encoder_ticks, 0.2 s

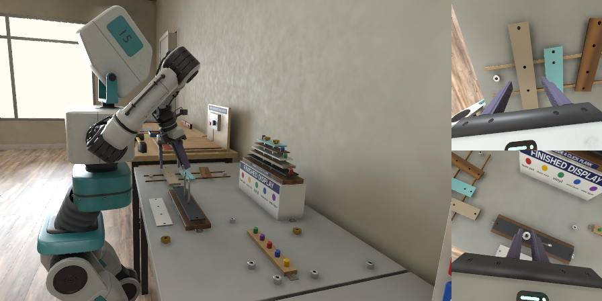R joints 141 17 -110 129 -77 62 96, 352 -22 172, 40 7 -91, 17 -98 0, 21. L joints 96 78 -93 114 -88 92 -58, 391 378 67, 1 0 -100, 100 -8 1, 79. Torso joints 303. Base. Camera -3 -1174 477, 41 89 -20, 91 -41 4
3648,2239,801,3515,1174,2750,3140,21,3138,2931,989,3345,1045,3090,1383,79,303,0,0,2048

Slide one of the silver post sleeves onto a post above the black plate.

3642,2235,793,3519,1160,2743,3149,0,3138,2931,989,3345,1045,3090,1383,79,303,0,0,2048
